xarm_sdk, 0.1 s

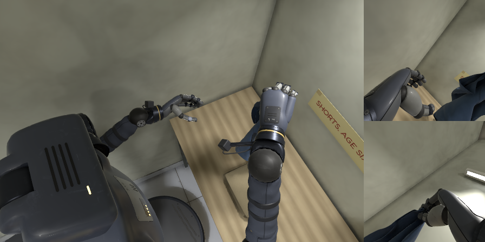R 579 3 1348, 75 34 -57, 34 54 77, 0, tips 17 39 125, 22 54 127, 3 48 126, -12 47 122, -28 49 109. L 455 207 1100, 59 -76 -29, -79 -61 0, 58, tips 15 -10 124, 21 -83 126, 4 -83 125, -12 -83 122, -28 -85 109. Base. Camera 204 -183 1916, 19 42 -89, 82 -56 -9
right.set_servo_cartesian([578.6, 3.5, 1348.2, 126.3, 17.0, 126.3])
right.set_gripper_position(0)
right.move_thumb(16.9, 39.2, 125.4)
right.move_index(21.9, 54.3, 126.8)
right.move_middle(3.3, 48.0, 126.1)
right.move_ring(-12.5, 47.4, 122.0)
right.move_little(-27.5, 48.7, 109.2)
left.set_servo_cartesian([454.6, 207.1, 1099.6, -179.6, -72.9, -52.6])
left.set_gripper_position(514)
left.move_thumb(15.1, -10.1, 123.9)
left.move_index(21.0, -83.3, 125.5)
left.move_middle(3.6, -83.0, 125.3)
left.move_ring(-12.5, -83.4, 121.6)
left.move_little(-27.8, -85.3, 109.2)
base.move(0.0, 0.0, 0.0)

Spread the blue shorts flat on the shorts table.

right.set_servo_cartesian([576.2, 4.1, 1349.9, 130.7, 12.0, 122.9])
right.move_thumb(19.7, 77.6, 105.0)
right.move_index(19.2, 31.8, 116.8)
right.move_middle(5.4, 36.9, 119.7)
right.move_little(-27.5, 49.5, 109.1)
left.set_servo_cartesian([454.3, 207.3, 1099.3, -179.7, -73.0, -52.5])
left.set_gripper_position(516)
left.move_thumb(15.1, -9.5, 123.9)
left.move_index(21.6, -84.1, 125.1)
left.move_middle(3.7, -83.4, 124.9)
left.move_ring(-12.6, -83.4, 121.4)
left.move_little(-27.7, -85.4, 109.2)
